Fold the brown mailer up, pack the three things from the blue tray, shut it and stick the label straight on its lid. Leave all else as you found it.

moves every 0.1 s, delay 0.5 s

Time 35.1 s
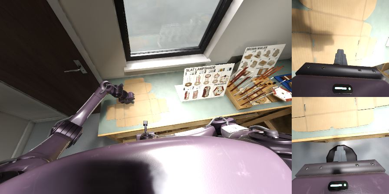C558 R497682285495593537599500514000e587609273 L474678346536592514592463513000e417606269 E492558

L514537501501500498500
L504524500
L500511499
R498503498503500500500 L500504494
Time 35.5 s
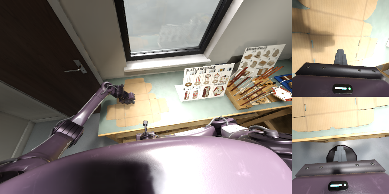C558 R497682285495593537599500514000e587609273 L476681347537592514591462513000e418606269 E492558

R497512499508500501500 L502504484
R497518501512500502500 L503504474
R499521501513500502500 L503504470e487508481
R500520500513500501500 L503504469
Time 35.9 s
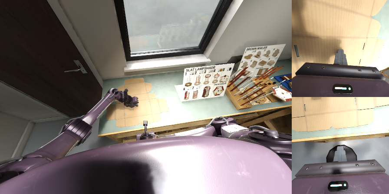C558 R497682285495593537599500514000e587609274 L481695348539591514590459513000e426607271 E492558

R500519499513500501500 L504504468
R499515499511500502500 L504504473
L502504484
R501501500501500500500
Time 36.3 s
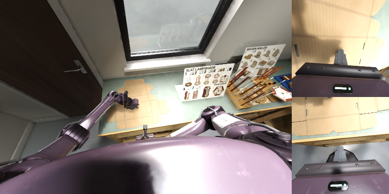C558 R496688285493587549599500514000e578605285 L482695341539591515590459513000e423610266 E492558

hold
hold
hold
hold
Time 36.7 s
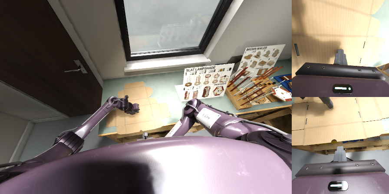C558 R496695286491577564599501514000e559604294 L483695332539591516590459512000e419612259 E492558

R501499498
R501499498
hold
hold
R502509504500499500500
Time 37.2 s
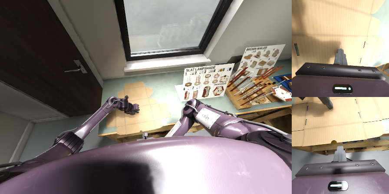C558 R496695286491577564599500514000e558604294 L483695332539591515590459513000e418613258 E492558

R503517510500498500500
R502507515500498500500
R499492516
R498481514
R498475513
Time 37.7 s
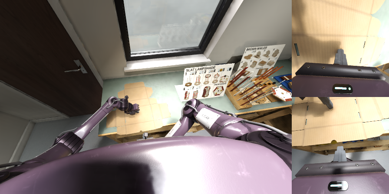C558 R496695285491577564599500514000e558604294 L483695332539591515590459513000e418613258 E492558

R497474516
R496476519
R495480522499501500500e521492502
R495484523496501500500e530500491 L500504495
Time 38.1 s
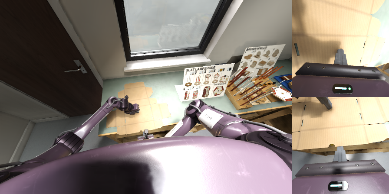C558 R497698291490577563599500516000e562604293 L483695332539591515590459513000e418613258 E492558

R495488525494500499500
R496492526493500499500
R496497528493500499500
R497502528493500499500
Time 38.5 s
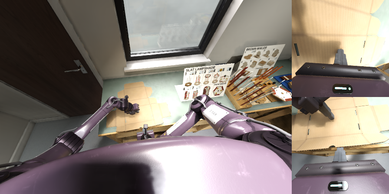C558 R496688296490577563599500516000e567599297 L483695333539591515590459513000e418612259 E492558

R498509526
R498513523499500500500
R500510514
R503501502
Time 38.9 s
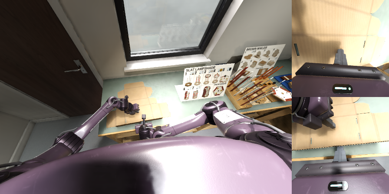C558 R493683306491583555599500516000e580602288 L483695332539591515590459513000e418612258 E492558

R514484486499501499500
R525472474497503500500 L499500495
R528477479496511505500 L493480494
R525488489497521510540 L486458494499500500540
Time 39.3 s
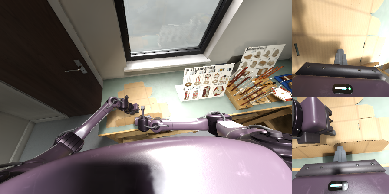C558 R492686317491587549599500517000e581609279 L483695332539591515590459513000e418613259 E492558

R523495494497527512500 L481447493500500500500
R522496495497528513500e517498477 L478451489500498500500
R524495496497528513500e517497475 L480469487499488500500
R525495496497529513500e516498471 L483488485499477499500
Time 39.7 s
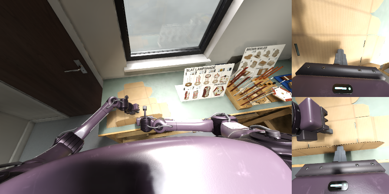C558 R497680312492588547599501515000e588607276 L483694332539591515590459512000e418612258 E492558

R525496496497529513500e513498468 L483498481499472499500
R524496496497528513500e512498466 L481502478499471499500
R524496496497528513500e510497463 L480504477499471498500e485497460
R524496497497528514500e507498460 L479504476499471498500
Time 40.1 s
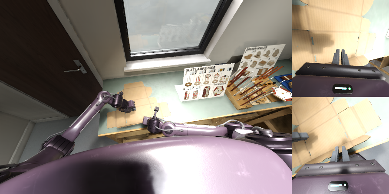C558 R508677309493589545596518478017e597605266 L476675328539591515590459514013e409610254 E492558

R523495497497528514500e503497458 L479504476500471499500
R522497498497527513500 L480505476500471499500
R519507501497523510500 L479504476499471499500
R515517503498517507500 L479504475499472499500
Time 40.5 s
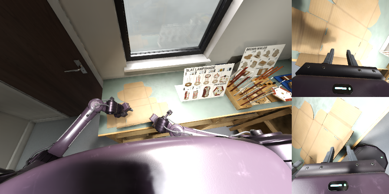C558 R519675308495590543572533439040e603604253 L468673321532591527577459548040e403611239 E492558

R508513503499510504500 L479505476500472499500
R503504501 L479505476500471499500e491486480
L479504475499471499500e491486485
L481504475499473499500
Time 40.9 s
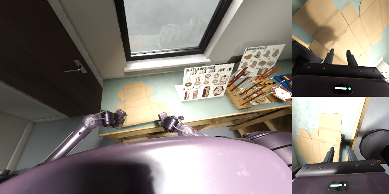C558 R529673307493591541532541415040e605603234 L459675311519591538548458577040e397608221 E492558

L488503484500483500500
hold
hold
hold
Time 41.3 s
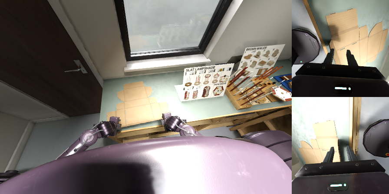C558 R533678308493592540514540410040e601605228 L449677301503591541509458591040e394603210 E492558

hold
hold
L501499498
L501498498
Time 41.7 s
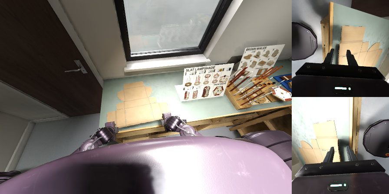C558 R533678308493592540515540410040e601605228 L444678294493591540485459590040e392599207 E492558

hold
hold
L500500499
hold
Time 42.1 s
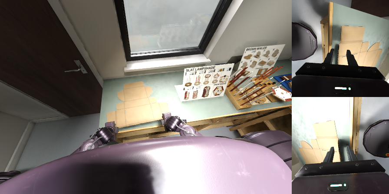C558 R533678308494592540515540410040e601605228 L444678294493591540485459590040e392600206 E492558

R500503502501500500490 L501504500500500500490
R501510507501499500500 L502511503500499500500
R502515511501498500500 L503515506501498500500
R501516513501498501500 L502516506501498500500
R501512510501498501470e496505506 L502512504501498500470
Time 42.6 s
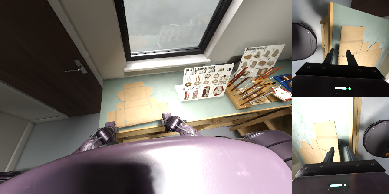C558 R533678308494592540515540410040e601605228 L444678294493591540486459590040e392599206 E492558

R501506503 L501505501500499500500
hold
R500499498
R498497502501493496500 L499498503500508503500
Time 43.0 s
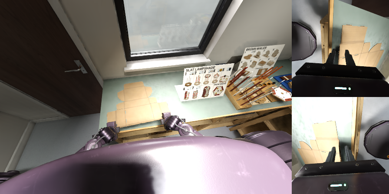C558 R533683312493591541516541410030e600606229 L445683296492591540484459590030e394602208 E492558

R495494509502479490500 L499494512498523510500e491497516
R492492514503469485500 L500491518497533514500e490498524
R488491515503466484500 L503491520497535515500e492499524
R486491512503467484500 L507491518497536515500e496501525
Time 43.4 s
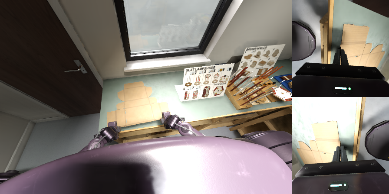C558 R533685314492591541517542411002e599607230 L445686297492591540483459589002e396604209 E492558

R483492508503467485500 L510492516497536515500e498501525
R482493506503467485500 L512493515497536515500e500502526
R480494504502466485500 L515494513497535515500
R479495503502466485500 L517495511497535515500
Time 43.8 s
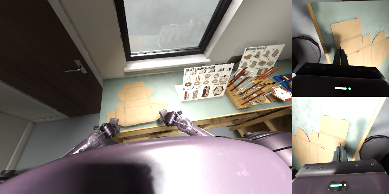C558 R531683318493591541553539424002e601607238 L444683303492591541522462590002e393603215 E492558

R478496500502467485500 L518496509498535515500
R477498497503467485500 L519498506498535515500
R477499493502467485500e489498529 L520499503498535515500
R478500491502467485500e487498527 L521500500497536515500
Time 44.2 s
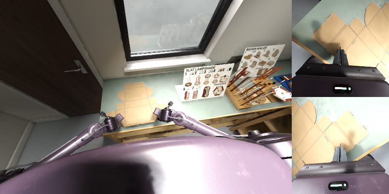C558 R524680322493591542590523464002e601607251 L449680310493591541574477564002e391603226 E492558

R479502489502467485500 L521501498498536515500
R481503487502467485500 L520503494498535515500e505495527
R484504485502466484500 L520504491498534515500e507495527
R485505484502466484500 L518505489498534515500e507495525
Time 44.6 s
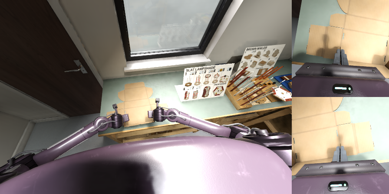C558 R514679322494591542599500515002e597607263 L457679313493591541599500516002e392603237 E492558

R488506483502466484500 L517506487497534515500e508495524
R491507482502466484500 L515506485497535515500
R494508481502466485500 L512507483498535515500
R497507484501473488500 L508506486498526512500
